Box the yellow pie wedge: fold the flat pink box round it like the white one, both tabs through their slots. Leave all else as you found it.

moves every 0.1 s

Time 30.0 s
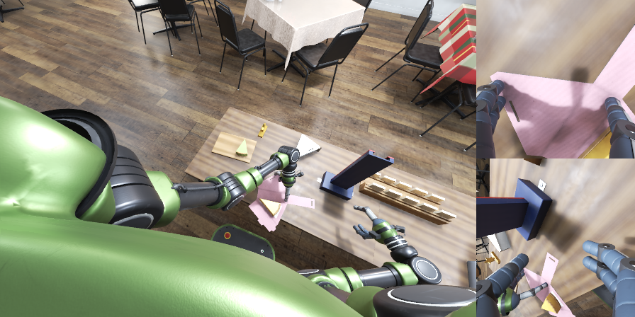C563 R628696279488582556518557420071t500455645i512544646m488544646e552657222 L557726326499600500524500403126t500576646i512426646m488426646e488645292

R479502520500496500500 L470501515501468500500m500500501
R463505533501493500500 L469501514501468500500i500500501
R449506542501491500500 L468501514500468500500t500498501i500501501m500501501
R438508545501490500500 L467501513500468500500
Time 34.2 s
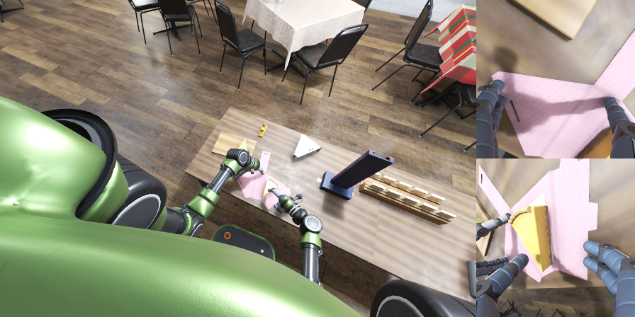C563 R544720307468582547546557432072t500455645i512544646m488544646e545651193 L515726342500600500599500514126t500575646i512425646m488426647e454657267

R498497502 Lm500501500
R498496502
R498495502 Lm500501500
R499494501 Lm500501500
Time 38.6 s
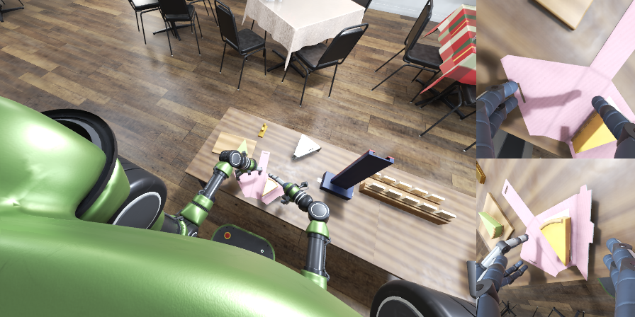C563 R548704316471586542551551431126t500425645i512574647m488573647e547653197 L514719337511599501598489514094t500556646i512445647m488444647e450656259

R502503537488494490500 L492489484502500488500t500490500i500511500m500511500
R501504538486493488500m500501500 L491487481502500485500t500496500i500505500m500504500
R499504537486493487500 L490485478502499483500t500497500i500504500m500504500
R498504537485493487500 L490486477503499482500t500494500i500504500m500504500
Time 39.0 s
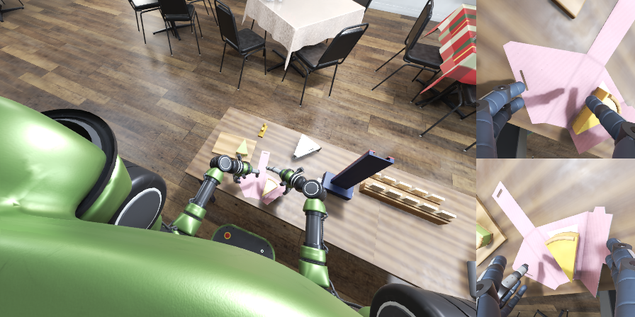C563 R548706327480594527562534429126t500425645i512574647m488574646e553656213 L511715331527596504595473514079t500548646i512453647m488451647e447655249

R496505536485492487500 L490487476503499482500t500482498i500514499m500513499
R496507536485492487500 L490489476503499482500t500497500i500503500m500502500
R496509533486493487500 L492491478503499482500t500505500i500497500m500499500
R496511529487494489500 L493494479503499483500
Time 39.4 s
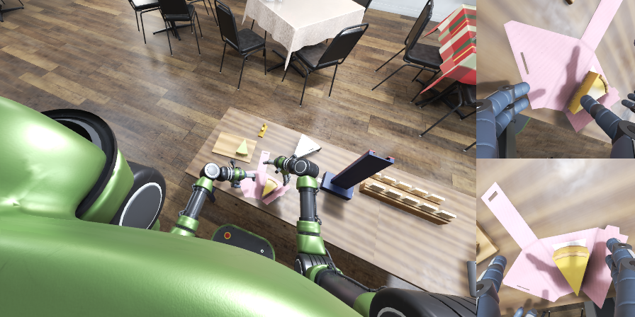C563 R547709338492599510571513431126t500425645i512574647m488574646e556656232 L509711324545589507588454514071t500544645i512457647m488455647e445653238

R497514524489495490500 L494497480502499485500i500496500
R498516518492496493500 L496502484502500489500
R498518512495497495500 L498506490501500492500
R499518507 L500510495
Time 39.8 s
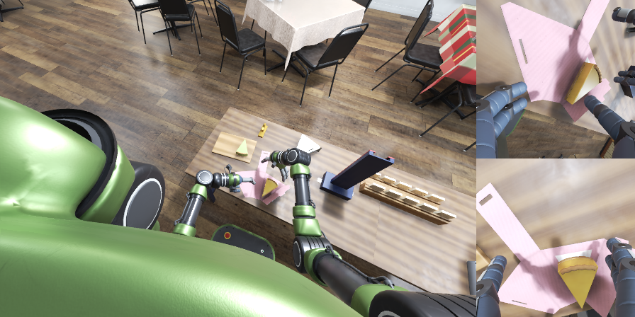C563 R547714344500600501574501433126t500425645i512574647m488574647e556654245 L508712320556583509582444513075t500547645i512454647m488454647e446651232

R499518503499499499500 L501512498
R500513500 L501510499
hold
R500502499
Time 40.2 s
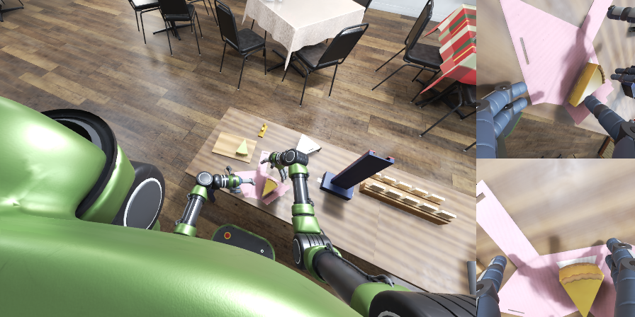C563 R547718344500600500575500434126t500425645i512574647m488574647e556653247 L508715320557582509581443513075t500547645i512454647m488454647e447651232

hold
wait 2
R499508499
R498517499 L501500499
R498522499 L502506499
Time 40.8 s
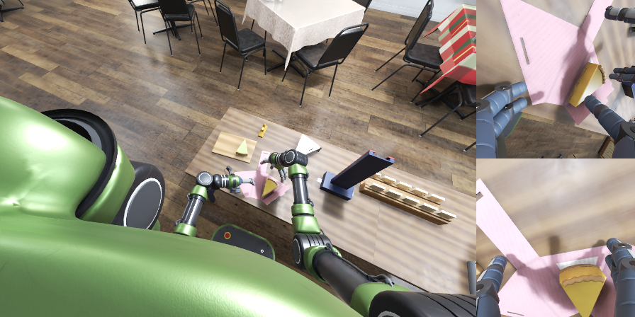C563 R546721344500600500575500434126t500425645i512574647m488574647e556653247 L508715320556582509581443513075t500547645i512454647m488454647e447651232

R499520500 L504513499
R499517500 L503517499
R500514500 L502516499
R500509499 L503510500
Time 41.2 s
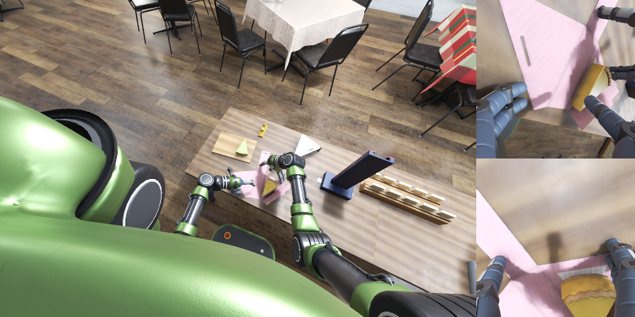C563 R546726344500600500575500434126t500425645i512574647m488575646e556653248 L509719320556582509581443514075t500547645i512454647m488454647e446652234

R500506498 L505505501
Ri500499500m500498501 L506502502
L506502503
L505501503m500498500
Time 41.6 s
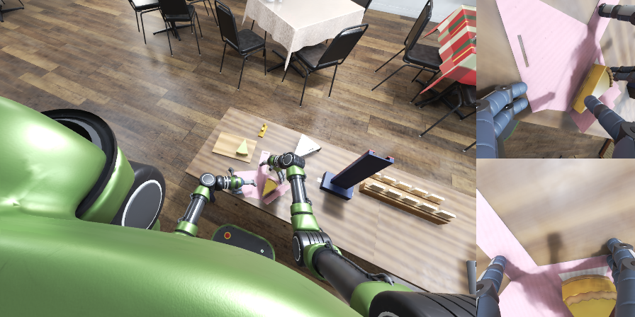C563 R546727345500600500575500434126t500425645i512575646m488576646e557653249 L511720321556582509581443513075t500547645i512455646m488455647e446652236

Rm500497501 L505500502i500499501
Ri500498500 L505499502501500499500i500499501
Rm500496501 L504498502
Rm500496502 L503498502
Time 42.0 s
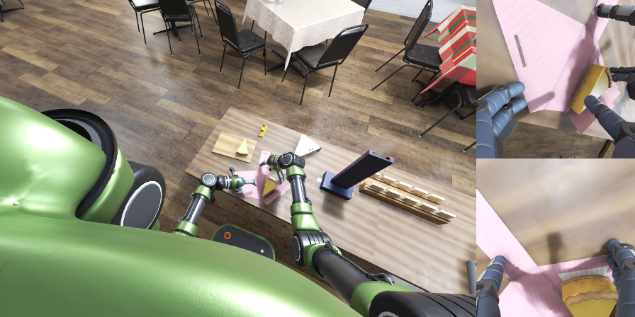C563 R546727345500600501575500434126t500425645i512574646m488576646e557653249 L512720321556583509581444514077t500547645i512451646m488454647e446652236

Rt500501501 L503497502i500503501
Rm500495502 L502496503
Ri500499501m500495502 L502494503i500505501
L502492503i500507500
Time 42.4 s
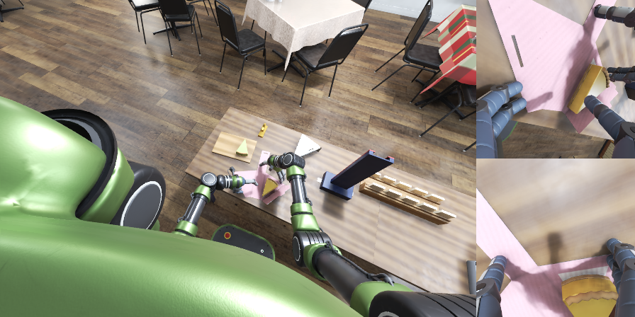C563 R546727345500600501575500434126t500425646i512574646m488575646e556653249 L512719321556582509581443514079t500547645i512449647m488454647e446652236

L502491502i500509500
Rt500501500m500494503 L503489500501502500500i500510500
L504488500501503500500i500511500
L505488499500505499500i500512500
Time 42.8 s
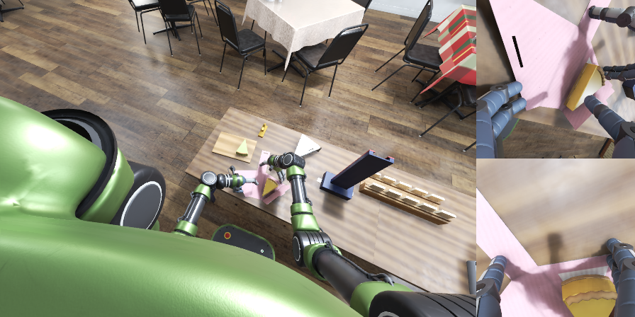C563 R546727345500600501575500434126t500425646i512574647m488575646e557653249 L513716321556583509582443513079t500547645i512449647m488454647e445652236

L506488499500506499500i500513500
Rm500493502 L507488498500507499500i500514500
L507489498501506499500i500515499
L503492498501504499500i500516499
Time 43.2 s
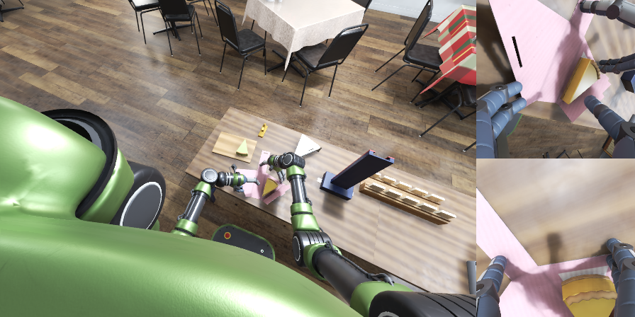C563 R546727345500600500575500434126t500425645i512574647m488575646e557653249 L514712320556583505582444508079t500547645i512449646m488454647e445652237

Rm500493503 L498497498i500517499
Rm500492503 L495500497500506497500i500516500
Ri500499501 L494501496500513495500
L493502495499518494500
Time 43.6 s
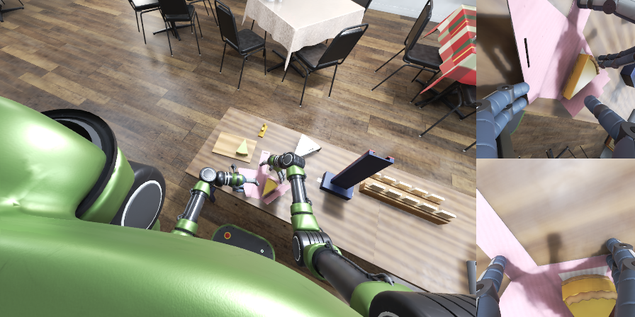C563 R546727345500600500575500434126t500425645i512574647m488575646e557653249 L512712319558582503582442504074t500547645i512458646m488454647e447652237

Rm500492503 L493502495499521494500
L492503496499522494500i500501501
Ri500499500 L489504497499522494500i500492501
Rm500491503 L485511501499518495500i500490500
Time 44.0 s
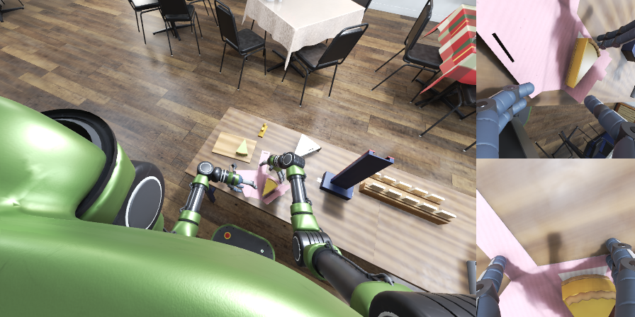C563 R546727345500600500575500434126t500425645i512574647m488575646e556653249 L510713317562578488576437486072t500547645i512462647m488454647e450655245

L484517506500513496500i500492500
L487515507500508498500i500495500
hold
Rt500502501 L497504502
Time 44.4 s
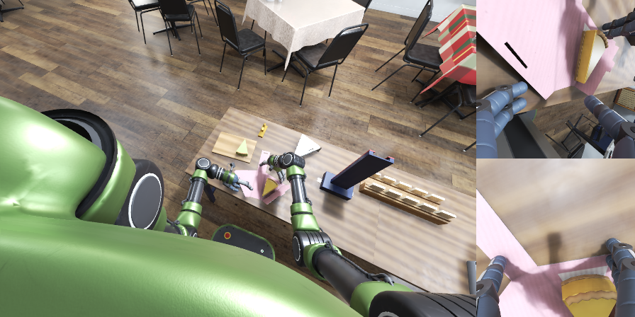C563 R546727345500600500575500434126t500424645i512574647m488575646e556653249 L506717319563575481572434477076t500547645i512455647m488454647e452656253

Rm500491504
hold
Rm500490504
Ri500500499 L499499501
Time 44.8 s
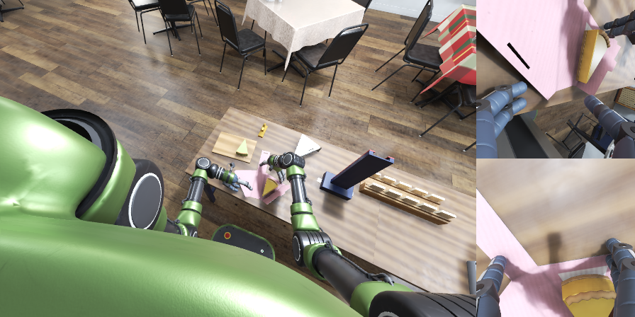C563 R546727345500600500575500434126t500425645i512574647m488575647e556653249 L506717319563576480572434477076t500547645i512454647m488454647e452656254

Ri500500499 L496500509
L493501518
Rt500502501i500500501 L490502526
L489503528
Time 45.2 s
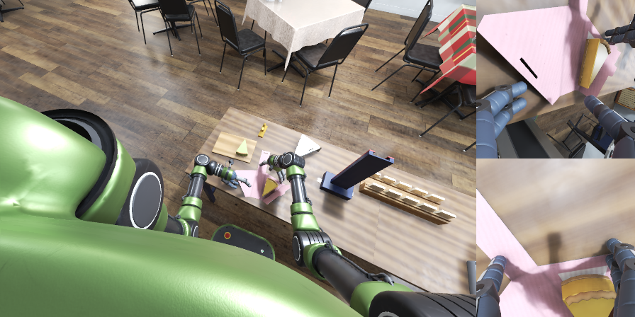C563 R546727345500600500575500434126t500425645i512574646m488575647e556653249 L504718323563575480572434477076t500547645i512454647m488454647e453656258

L494503523
Rm500489503 L501503515
L507501508
L510498505
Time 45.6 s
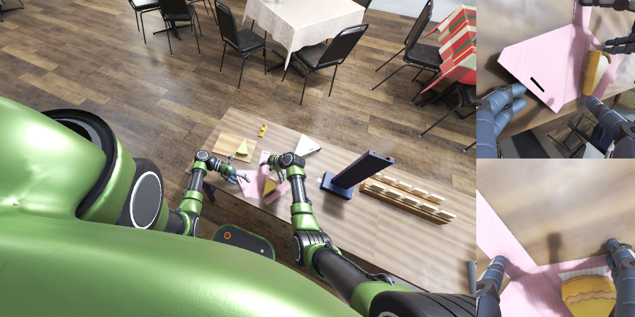C563 R546727345500600500575500434126t500425645i512574647m488575646e556653249 L503718330563575480572434477076t500547645i512454647m488454647e453657264

L510492504
Ri500500499 L511484502
L514478496500499500500
Rt500503501m500489504 L518474487500499501500
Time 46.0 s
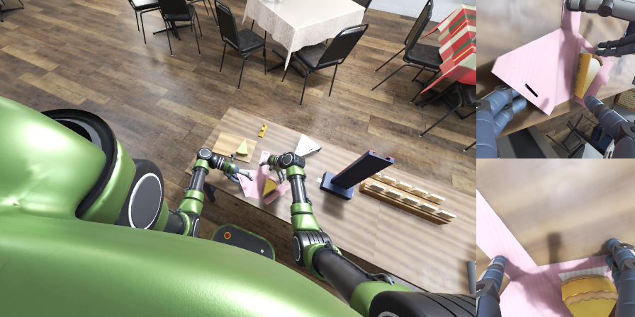C563 R546727345500600500575500434126t500425645i512574646m488575646e556653249 L507714330562576481572435477076t500547645i512454647m488454647e453657264

L523475481500497502500
L527479478501495504500
Rm500488504 L529485477501492505500
L530490477501491505500
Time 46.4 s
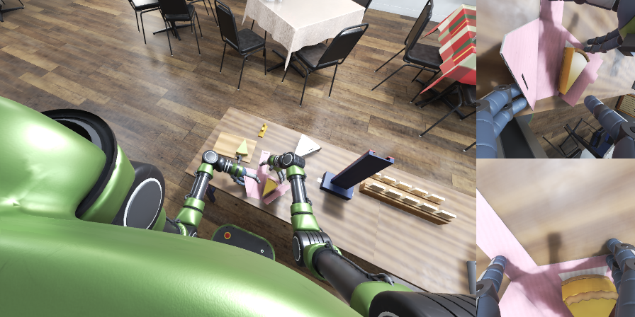C563 R546727345500600500575500434126t500425645i512574646m488575646e556653249 L515708324559579485577439481077t500547645i512453647m488454647e451656255

Ri500500501 L529496477501490505500i500502499
L528500478501490504500
L526503481501491503500
Rm500488505 L525503485501492502500
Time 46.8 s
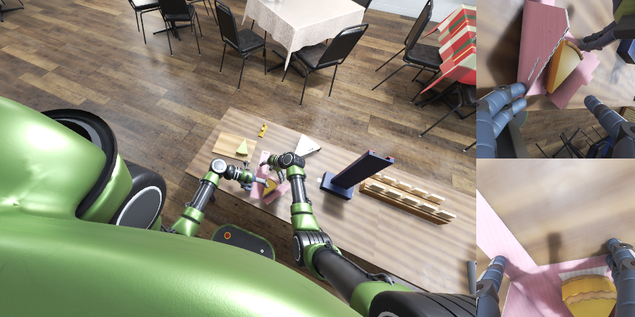C563 R546727345500600500575500434126t500425645i512575647m488575646e556653249 L523708318557582491581442488076t500547645i512454646m488454647e446655247

Rt500503502i500499500m500487505 L524504489
L523505491i500501501m500501500
L521507493i500500501
L518507494
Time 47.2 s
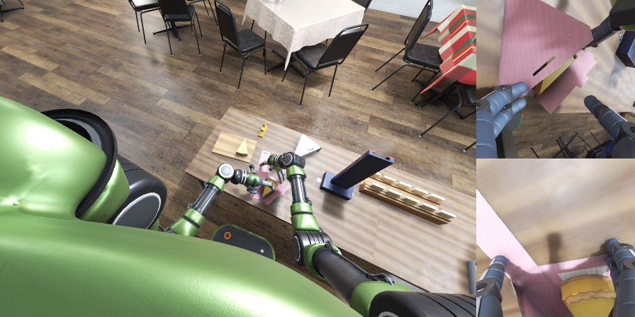C563 R546726345500600500575500434126t500425646i512574647m488574647e556653249 L530709315556582494582443491076t500547645i512454646m488453646e443655247

Rt500503501 L513506496
hold
L498499500
Rm500487504 L489495503
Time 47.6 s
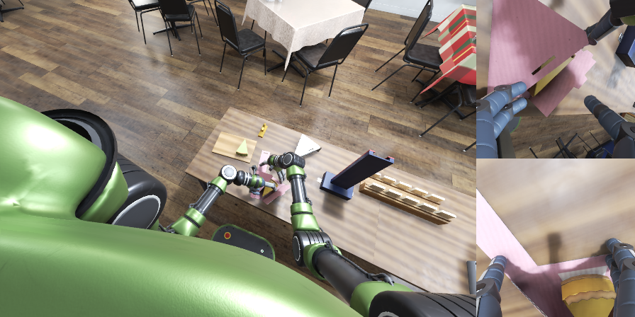C563 R546726345500600500575500434126t500425646i512574646m488574647e556653249 L533710314556582494582443491076t500547645i512454647m488454647e443655248

L479492505
L472493507500502499500
R500506497500500500500t500503501 L467497507500505498500
R500504498 L464502508499509496500m500499500
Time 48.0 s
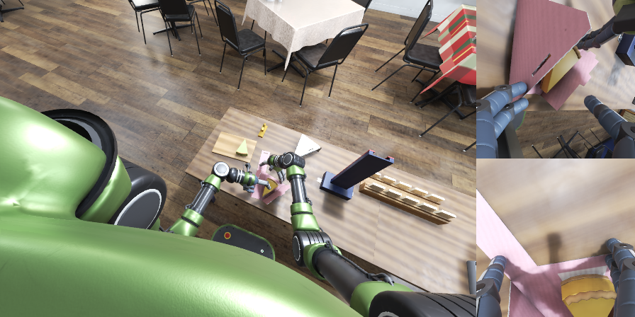C563 R546726345500600500575500434126t500424645i512574647m488574647e556653249 L525708316557581492581442489074t500547645i512454647m488457646e444654246

R500493498 L463505510499512495500
R502481497499500500500t500504501m500488503 L465506512498512493500
R510470487494499499500 L477510512498509490500m500494501
R521464475488499499500t500499500m500501499 L489514510497506488500
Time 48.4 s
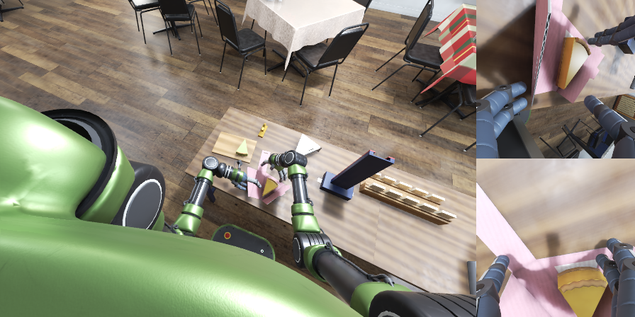C563 R548721342501600497575497434123t500428646i512574647m488562650e556653247 L515710319563576484574435481076t500547645i512454647m488454647e450655249

R531467461480498499500m500509497 L501518507497503488500m500499500
R535474456474498500500t500497499m500511497 L506519505498501490500
R531486463470498505500 L507515503
R524497477468499511500
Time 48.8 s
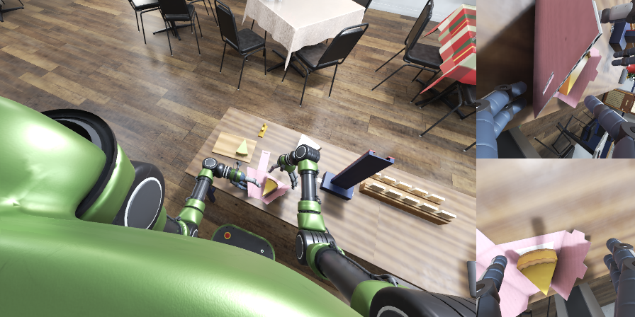C563 R557714330499596471577482438126t500425645i512574647m488573647e559653249 L516716321570569481566427482076t500547645i512454647m488454647e452656257

R515509491470499515500
R510516499474499516500 L500501500500500500500
R505514501482500512500 L500500499
hold
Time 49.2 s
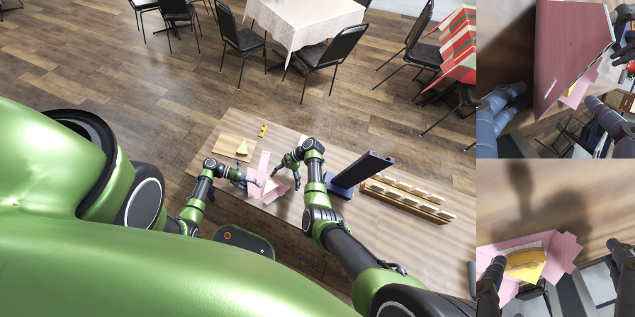C563 R560718329486583447580478444126t500425645i512574647m488573647e564645266 L517716321570569481566427482076t500547645i512454647m488454647e452656257

hold
hold
hold
hold
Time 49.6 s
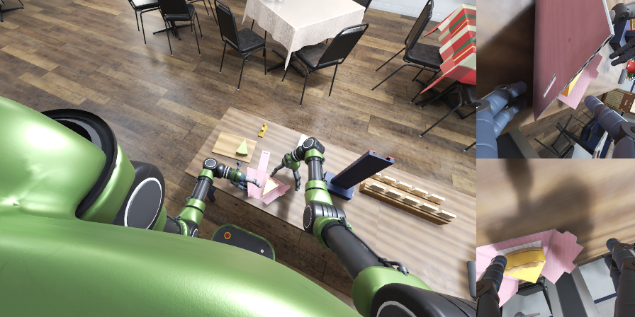C563 R560718329484582445580478445126t500425645i512574647m488573647e565644269 L517716321570569481566427482076t500547645i512454647m488454647e452656257

hold
hold
R500507498 L503503499
R501514497 L506505498500501499500
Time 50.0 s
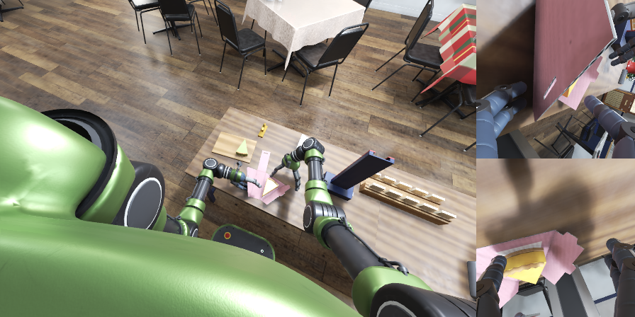C563 R560719329484582445580478444126t500425645i512574647m488573647e565643268 L517717321570569481566427482076t500547645i512454647m488454647e452656257

R501518497500501500500 L509507498
R501517499 L509506498
R500511499 L509504497500501500500
L509502496
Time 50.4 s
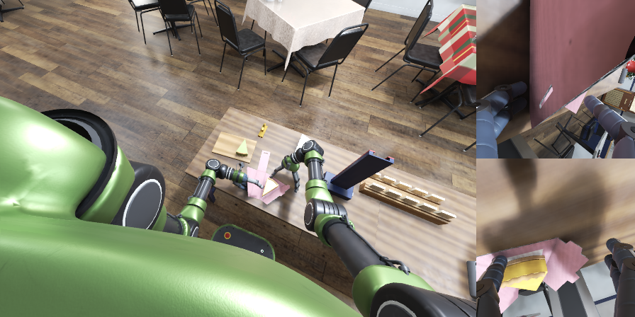C563 R560723329483582446581481444126t500425646i512574647m488573647e566642271 L520719321570568480565427481076t500547645i512454647m488454647e452656259

L509501497
L508501498
L505499499
L504497499i500499500
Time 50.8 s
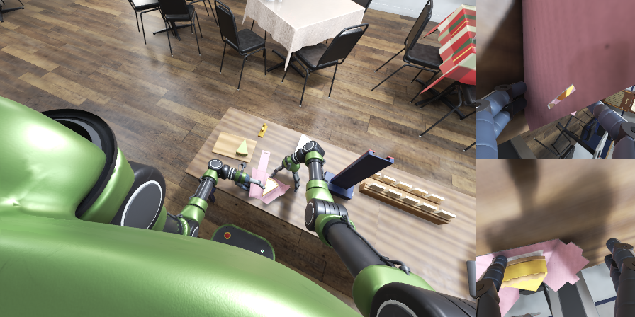C563 R561723329481583447581482444126t500426646i512574647m488573647e567642271 L522719320570568480566427481076t500547645i512454647m488454647e452656260

L503494499
L503492499
Rt500498500 L504490499m500501500
L505489498i500501500
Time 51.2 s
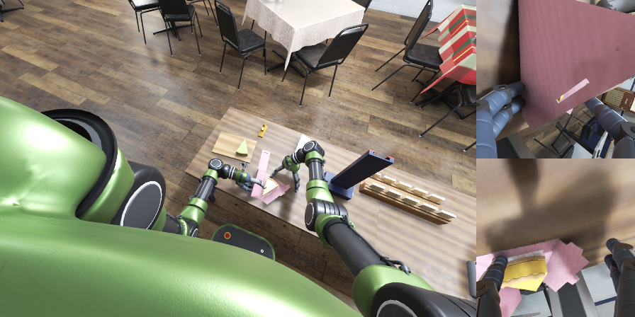C563 R561723329481583447581482444126t500426646i512574647m488573647e567642271 L523716320570568480566427481077t500547645i512452647m488452647e452656259

Rt500498499 L506488498i500502500m500502500
L508488497
L509487497i500503500m500503500
Rt500497499 L511487497
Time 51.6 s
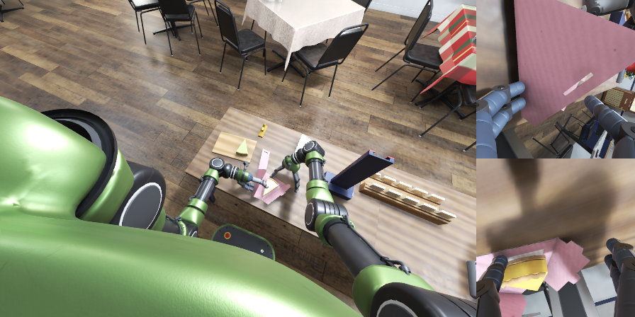C563 R561723329481583447581482444126t500426646i512574647m488573647e567642271 L525712319570569480566427481078t500547645i512452646m488452646e451656257

L511487497i500504500
Rt500497499 L509489498i500505500m500504500
L501495500
L492502502
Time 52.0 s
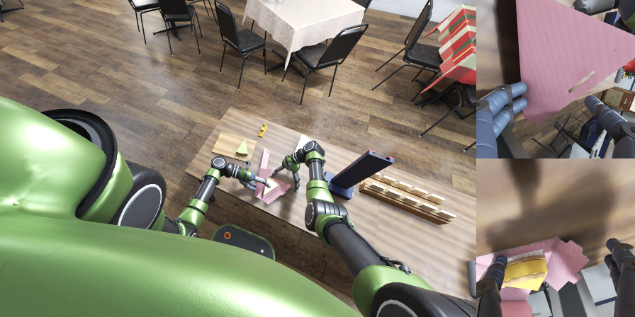C563 R561723329481583447581482444126t500425646i512574647m488573647e567642271 L527709319570569480566427481076t500547645i512454646m488455646e450656256

L483511505
Rt500497498 L478517506m500499500
L482516504
Li500499500m500498500
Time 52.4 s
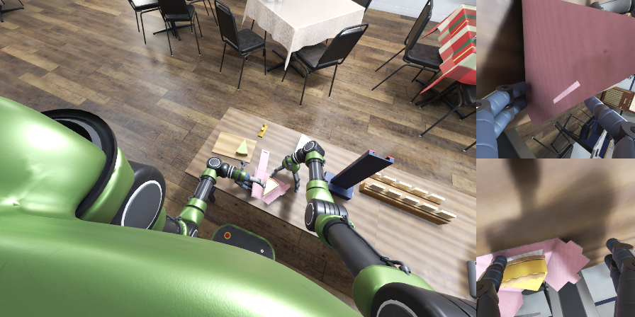C563 R561723329481583447581482444126t500425645i512574647m488573647e567642271 L521714320571568480565427481074t500547645i512456646m488455646e451656257

L496504501i500498500
hold
Rt500497499
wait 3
L500500500
Rt500497499
hold
hold
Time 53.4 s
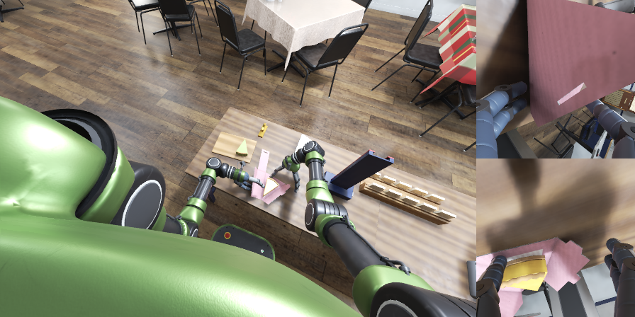C563 R561723329481583447581482444126t500425645i512574647m488573647e567642271 L521715321570568480565427481075t500547645i512455646m488454646e451656258

L503507499500498500500
L506513498500496500500
L510514496
L511510496
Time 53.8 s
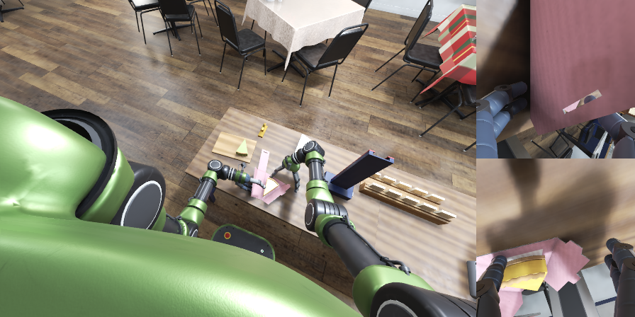C563 R561723329481583447581482444126t500425645i512574647m488573647e567642271 L523718320571568482566427483075t500547645i512454646m488454646e451656258

L512504496
L511500497
L510497497
L508494498
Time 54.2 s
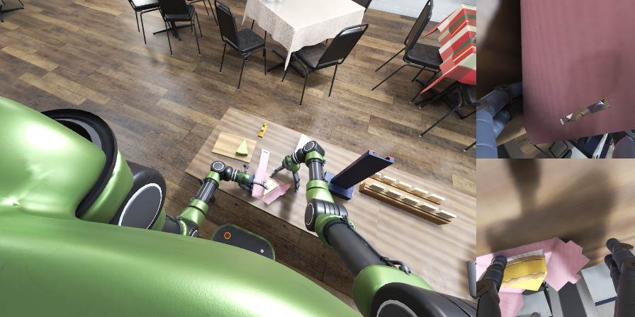C563 R561723329481583447581482444126t500425645i512574647m488573647e567642271 L526718319571568482566427483076t500547645i512454646m488454646e451656258

L507490498
L508486498
L510483497
L512483496
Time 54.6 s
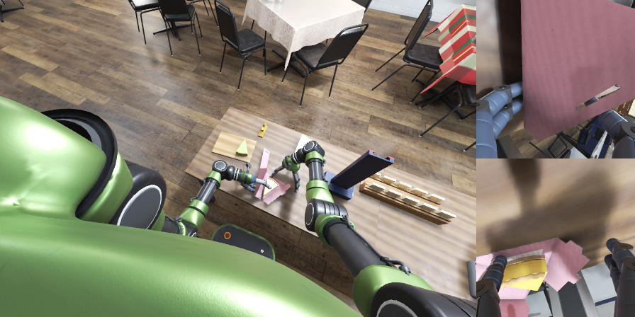C563 R561723329481583447581482444126t500425645i512574647m488573647e567642271 L529714318571568482566427483077t500547645i512453646m488453646e450656257

L515484496
L516487496
L517490495
L517493495m500502500
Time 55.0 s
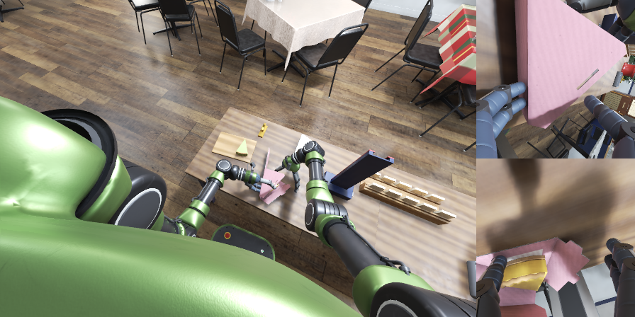C563 R561723329481583447581482444126t500425645i512574647m488573647e567642271 L534710317571568482566427483077t500547645i512453646m488453646e449656256

L515496495
L511498497i500502500
L501499500i500502501
L490500502
